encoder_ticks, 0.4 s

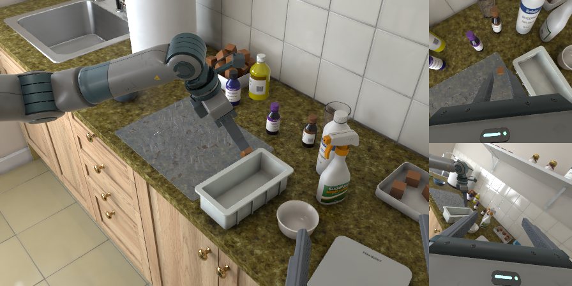R joints 6 29 39 130 -96 72 -48, 545 -391 1070, 84 53 -7, 51 -75 42, 128. L joints 59 12 -52 83 -140 89 28, 768 21 852, 41 -17 -90, -39 -92 0, 40. Torso joints 661. Camera 203 -507 1476, 52 56 -64, 73 -68 0
2119,2382,2490,3524,953,2864,1504,128,2722,2186,1458,2988,461,3059,2362,40,661

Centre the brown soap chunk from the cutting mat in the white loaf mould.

2120,2382,2490,3525,953,2865,1506,128,2706,2160,1451,2906,438,2994,2327,40,660
